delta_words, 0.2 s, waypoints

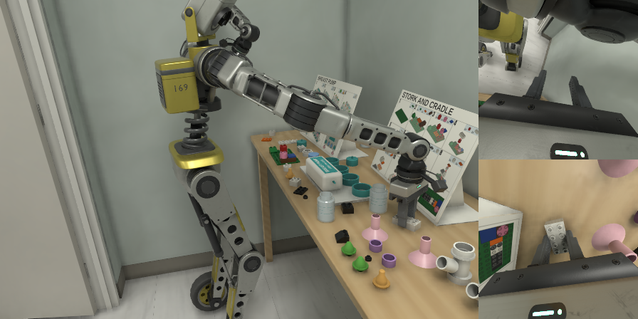R 407 533 836, 0 100 0, -79 0 -61, 30. L -85 200 1487, -59 78 20, -22 -39 89, 46. Base. Camera 552, -3 36 93, 100 9 0

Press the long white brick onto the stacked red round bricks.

R up 1 tipaway 0 close 10 B500500500
